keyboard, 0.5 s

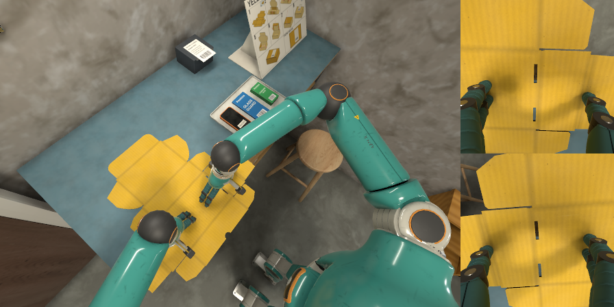R 37 684 202, 0 100 0, -64 0 -77, 126, tips 0 -74 147, 12 74 147, -12 74 147. L -96 684 42, -1 100 1, -64 0 -77, 126, tips 0 74 146, 12 -73 147, -12 -73 147. Base. Camera 1552, 10 90 42, 99 -11 0

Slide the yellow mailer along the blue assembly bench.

R> d3 r19 e1 x5 thumb 0 0 -1 L> d1 r19 s2 x5
